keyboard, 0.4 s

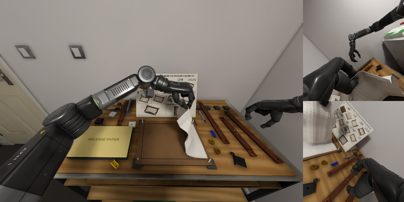R 476 346 319, 0 100 0, -44 0 90, 40, tips 15 19 125, 24 74 126, 6 74 125, -10 40 66, -22 39 60. L 161 276 345, 49 87 -6, -86 50 11, 0, tips 15 -35 123, 23 -46 123, 6 -44 123, -10 -43 56, -22 -41 51. Base. Head 0 30. Camera 531, 0 59 81, 100 0 0

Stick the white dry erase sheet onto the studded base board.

L> a2 f2 s1
